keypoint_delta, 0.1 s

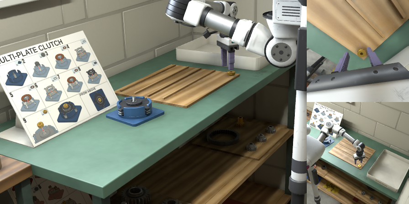R 269 590 1993, 0 100 -1, -30 0 95, 54. Base. Camera 649, -2 35 94, 100 6 0

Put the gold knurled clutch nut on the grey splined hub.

R514502512505502504498500502 B500500500
